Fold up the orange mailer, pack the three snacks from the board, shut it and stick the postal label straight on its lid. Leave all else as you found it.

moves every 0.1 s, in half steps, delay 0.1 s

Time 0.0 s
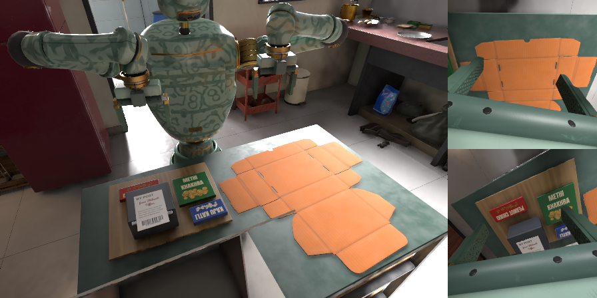C538 R443593400500600499598500518110e373544417 L538589437499600500598501517110e594552479

hold
B499502502
B496508506
R502498502 L502500502 B492517511
B488525516
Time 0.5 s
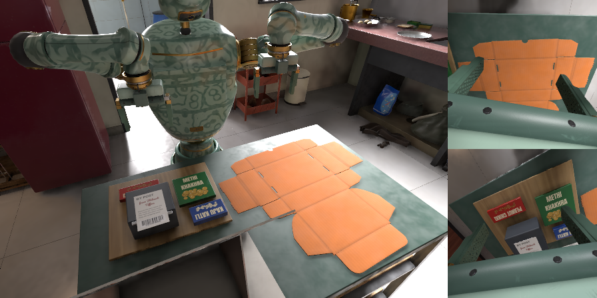C538 R446594401501600500598499519110e374544417 L540589439499600500598501518110e595551481

B485532521
B482538525
B479542528
B478545529
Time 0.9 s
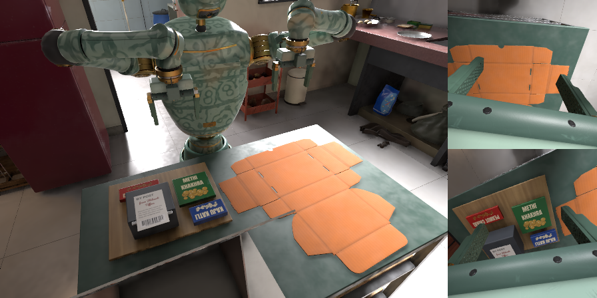C538 R463594408501600500597499524110e392544420 L555589451499600500597501524110e609552497

B477546530
B478545530
B479542528
B482538524
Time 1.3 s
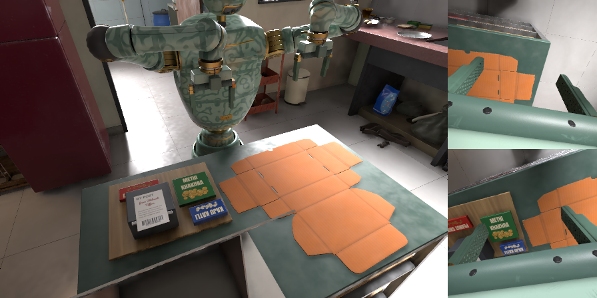C538 R493593424500600500594500533110e417544428 L580589475499600500594501533110e626552523

L496498500 B485532521
B488524516
B492516510
B497508505
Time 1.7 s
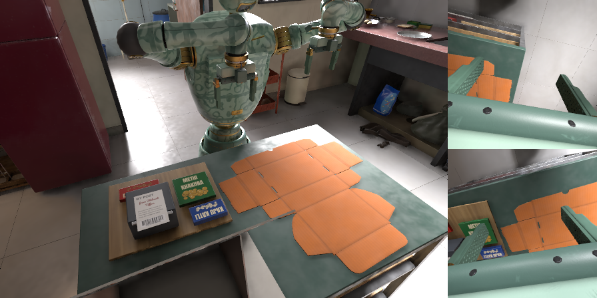C538 R509593434500600500592500538110e435544434 L593589490499600499592501538110e638552542

hold
hold
hold
hold
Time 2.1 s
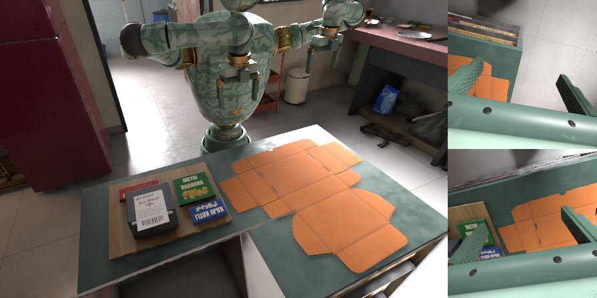C538 R510594434501600500592500539110e437544435 L594589491499600500592501539110e639552545

hold
hold
hold
hold
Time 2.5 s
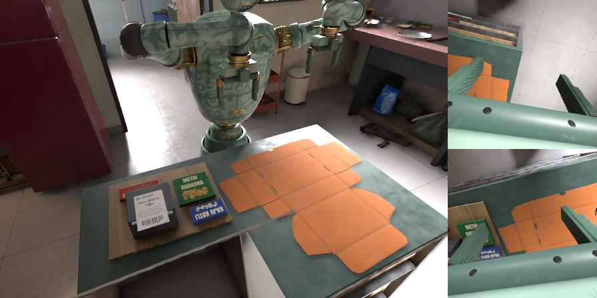C538 R510593435501600500592500539110e437544435 L594589491499600500592501539110e639551545

hold
R498490502e500492502 L498492502e496486504
R498476502e498480506 L498478502e495470510
R498460504e499464512 L498460504e491454513
R498450504498500500500e499456514 L498448504e491448513
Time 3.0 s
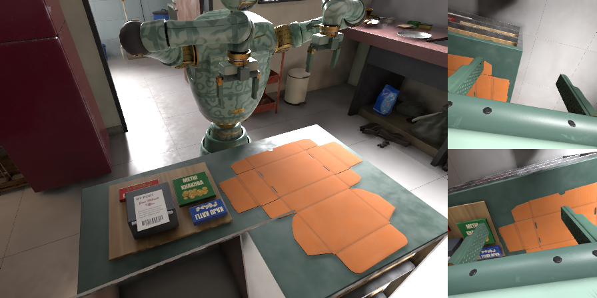C538 R510591435501600500592500539110e437542436 L594587491499600500592501539110e639548546

R500448502e499452516 L500446502498500500500e491446511
R500450500e499452516 L500450502e491448511
R500456502e499456514 L500456502e491452509
R500462500e499460512 L500462500e492456505
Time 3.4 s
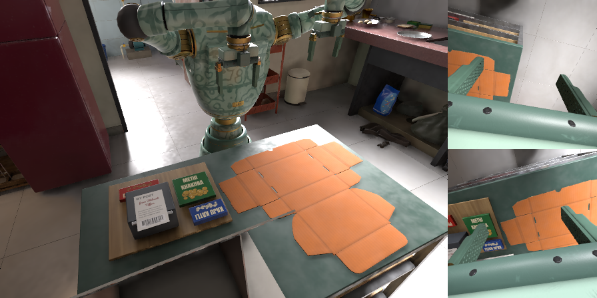C538 R510582435501600499592500539110e437532439 L593577492499600499592501539110e637537548

R500460500e499458512 L500460500e492454505
R500456500e499456512 L500456500e492450505
R500454500e501454512 L498454502e492448505
R500456500e501452512 L500456500e492448505
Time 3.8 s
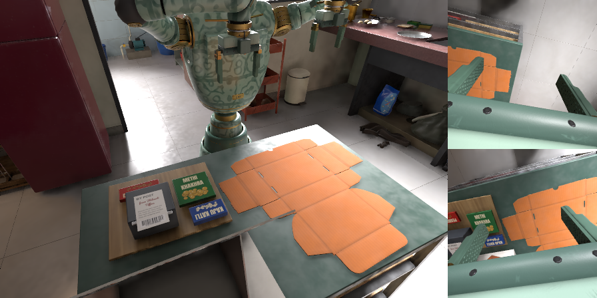C538 R510572435501600499592500539110e437523441 L594567491499600499592501539110e635528550

R500462500e501454512 L500460500e492450505
R500470500e501460508 L500470500502500500500e494456502
R500484498502500500500e500478504 L500484500e496472500
Le498490500
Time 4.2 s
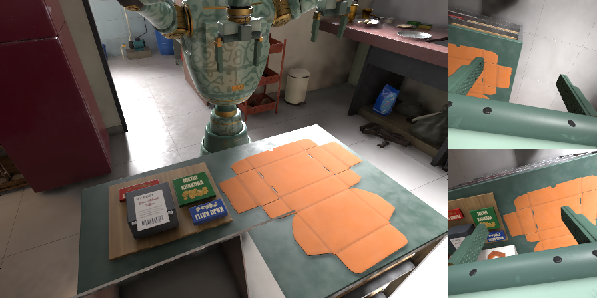C538 R510564435500600499592500539110e438513444 L594560491499600499592501539110e633517551

L502500498
hold
hold
hold
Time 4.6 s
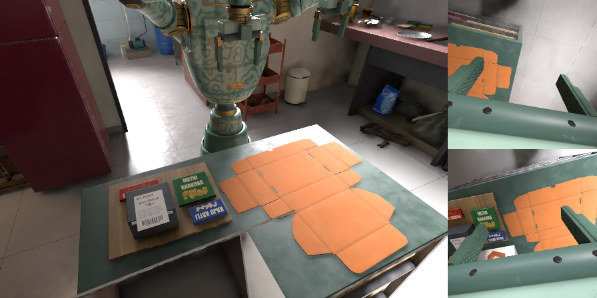C538 R510564434500600500592500539110e438513444 L594559491499600500592501539110e633516551

hold
R504502502502502498500
R510504507504506496500
R517508511507512491500e500504498
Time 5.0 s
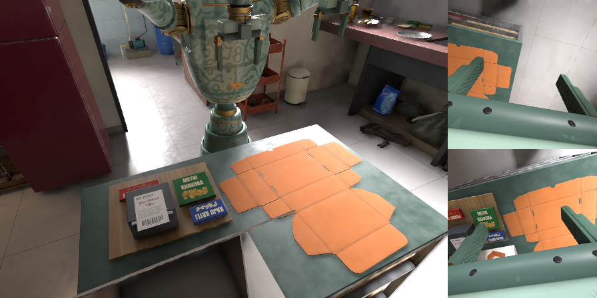C538 R510564435501600500592499539110e438513444 L594559491499600500592501539110e633516551

R523510515511516487500e502504498
R531512518517520485500e500510496
R539514521521526481500e499520492
R548514525525532478500e499520492
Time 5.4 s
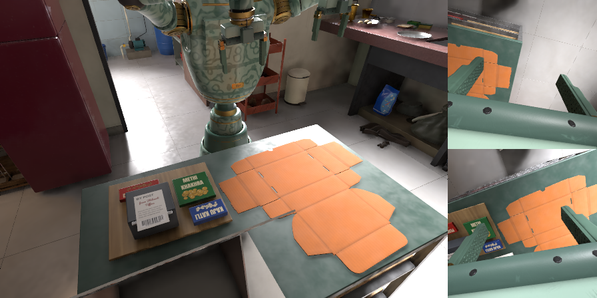C538 R515566437509599508595489528110e438514443 L594559491499600500592501539110e633516551

R554510529531538476500e499520492
R560506530538546475500e499522492
R568500528546552475500e499530490
R574492523552560475500e499532490
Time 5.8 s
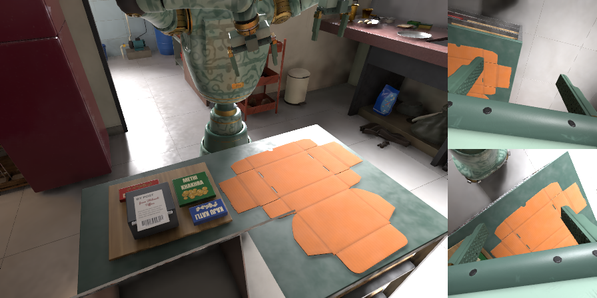C538 R526568443529593524596471497110e439518441 L594558491499600500592501539110e633516551

R577484519561566476500e497534490
R579476509569572477500e495534492
R580470495579578479500e499538490
R579466475587582480500e493538492
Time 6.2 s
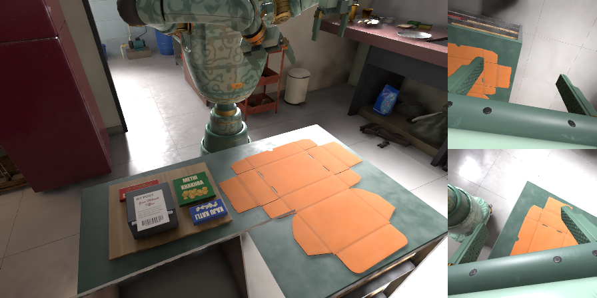C538 R542565447558572539576470442110e439525439 L594558491499600500592501539110e633516551

R573464453595586482500e497540492
R562470432603588485500e497546492
R550482409611590487500e494544494
R535498390615590486500
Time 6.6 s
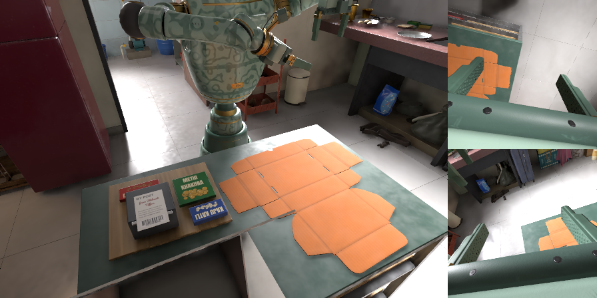C538 R558559438587538531526520405110e440533438 L594559491499600500592501539110e633516551

R516518373619592486500
R495538362621592484500
R473558355621596482500
R450576355619598480500
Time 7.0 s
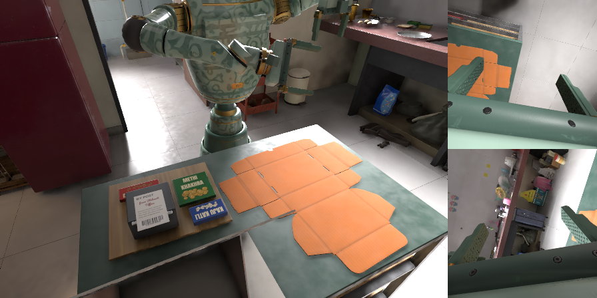C538 R562562412598517492481587454110e439541437 L594559491499600500592501539110e633516551

R431588362613600479500e494540502
R414594379605600477500e502534500
R405590400595600478500e502526502
R401584426585594480500e502522502
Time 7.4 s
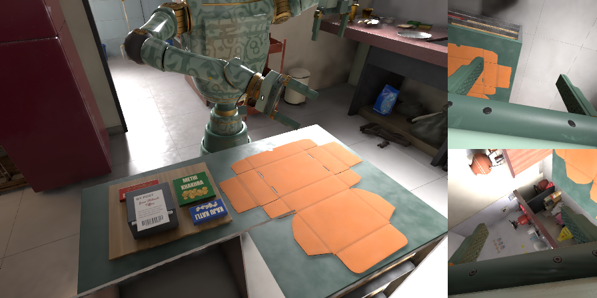C538 R549579384579530446496590544110e438549437 L594559491499600500592501539110e633516551

R405572450575586483500e502520502
R410564472569578487500e506514500
R421554489564570492500e508510499
R430544507560564494500e508508499
